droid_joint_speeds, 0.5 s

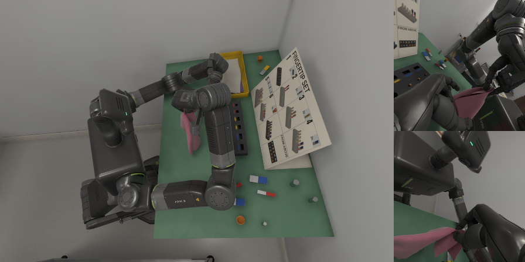R joints 116 23 -49 88 136 -97 -49, 392 -28 247, 2 27 -96, -71 68 18, 0, tips 15 42 124, 16 57 125, 7 45 63, -10 43 56, -22 41 51. L joints 90 16 -43 72 137 -97 33, 444 3 188, -96 -20 -18, -23 96 14, 44, tips 15 -6 124, 15 -88 126, 6 -43 74, -10 -40 66, -21 -39 60. Torso joints 118. Base. Camera 366 -440 846, 5 46 -89, 92 -38 -14

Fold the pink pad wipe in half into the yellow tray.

[0.00, 0.00, 0.00, 0.00, 0.00, 0.00, 0.00, 1.00, 0.000, 0.000, 0.000, 0.000, 0.000, 0.000, 0.000, 0.000, 0.000, 0.000, 0.000, 0.000, 0.000, 0.000, 0.000, 0.00, 0.00, 0.00, 0.01, 0.00, 0.01, 0.00, 0.53, 0.000, 0.000, 0.000, 0.000, 0.000, 0.000, 0.000, 0.000, 0.000, 0.000, 0.000, 0.000, 0.000, 0.000, 0.000, 0.000, 0.000, 0.000, 0.000]
